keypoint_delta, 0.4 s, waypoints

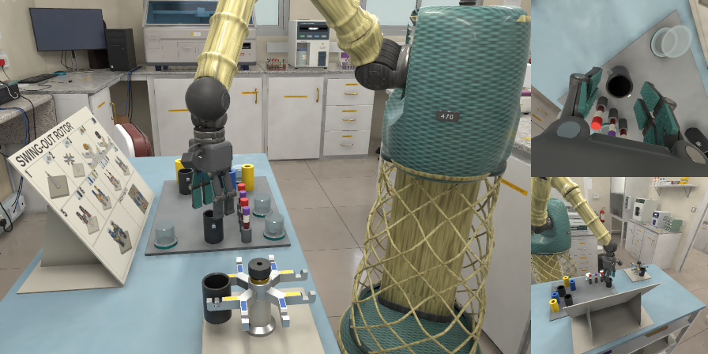R -114 377 788, 0 100 1, -71 -1 70, 62. Camera 475, 0 37 93, 100 -1 0

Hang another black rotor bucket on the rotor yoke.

R499512500
